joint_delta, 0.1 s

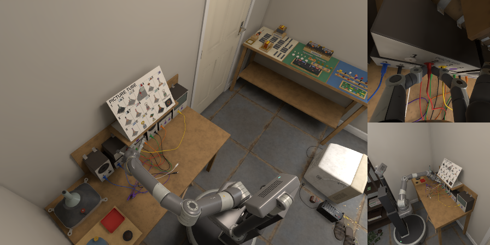R joints -72 63 -78 80 19 49 76, 783 225 135, 66 -37 -65, 0 -87 50, 5, tips 0 -14 174, 30 125 156, 0 14 177, -30 126 155. Torso joints 533. Camera 116 593 1460, 33 -49 -81, -77 -63 7

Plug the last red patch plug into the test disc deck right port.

R498499500504502492500502t500498500i500501499m500502500r500500500
